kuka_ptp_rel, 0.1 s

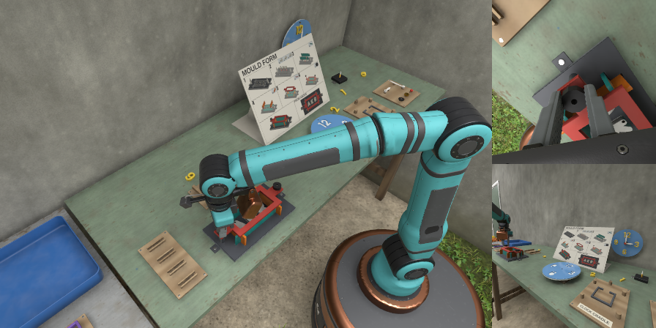R joints -53 6 100 0 74 168, 453 513 78, 0 0 -100, 91 -42 0, 25. Camera 15 838 910, 50 -48 -72, -68 -73 1

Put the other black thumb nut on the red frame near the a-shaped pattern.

PTP_REL {A1 0.02, A2 -0.02, A3 0.02, A4 0.02, A5 -0.04, A6 -0.32}
GRIP(35.0)
